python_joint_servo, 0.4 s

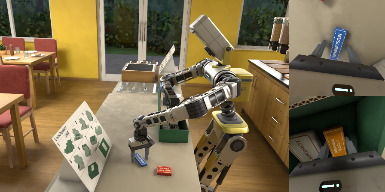R joints 67 7 -99 101 65 -83 99, 306 46 20, 0 0 -100, 3 100 0, 47. L joints 82 45 -111 75 92 -63 -34, 503 309 15, 0 0 -100, 90 43 0, 67. Torso joints 415. Base. Camera 511 1403 762, -2 -94 -34, -100 1 3
right.servo_j([1.173, 0.122, -1.729, 1.759, 1.143, -1.456, 1.725])
right.gripper.move(0.047)
left.servo_j([1.439, 0.790, -1.934, 1.305, 1.601, -1.105, -0.599])
left.gripper.move(0.067)
torso.move(0.415)
base.move(0.000, 0.000, 0.000)

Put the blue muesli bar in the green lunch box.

right.servo_j([1.173, 0.121, -1.730, 1.760, 1.142, -1.456, 1.726])
right.gripper.move(0.041)
left.servo_j([1.440, 0.789, -1.933, 1.302, 1.603, -1.108, -0.601])
left.gripper.move(0.027)
